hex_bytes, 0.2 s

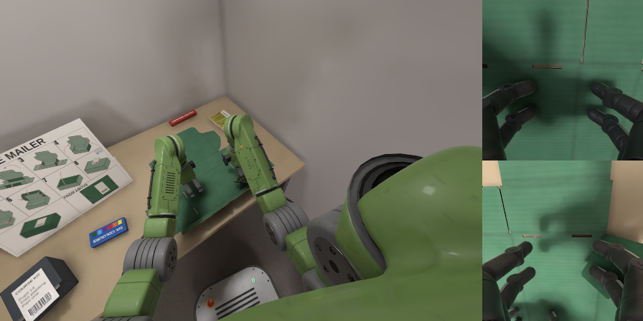R -20 657 437, -5 100 7, 61 9 -79, 72, tips 18 -44 147, 18 44 146, -18 42 147, -18 -45 146. L -211 704 387, 5 100 4, -60 0 80, 65, tips 19 41 142, 18 -40 142, -18 -41 143, -18 40 142. Base. Camera 718, 0 81 59, 100 0 0

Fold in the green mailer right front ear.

95475A7988008008006FE80080A7E68007F47F28008037F38008187F28057FD7FD800800800554800800800800800800800800800800800800800800800
